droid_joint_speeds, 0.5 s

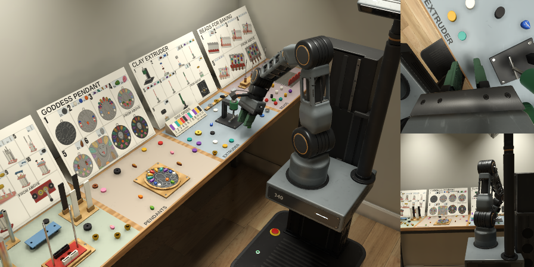R joints 114 4 131 31 52 63, 1 -317 849, 39 -13 -91, -32 -95 0, 27. Torso joints 359. Base. Camera 1399 518 1879, -66 -50 -56, -60 80 0

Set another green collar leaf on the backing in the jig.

[0.22, 0.20, -0.07, 0.14, -0.16, 0.00, 0.71, 0.000, 0.000, 0.000, 0.000]
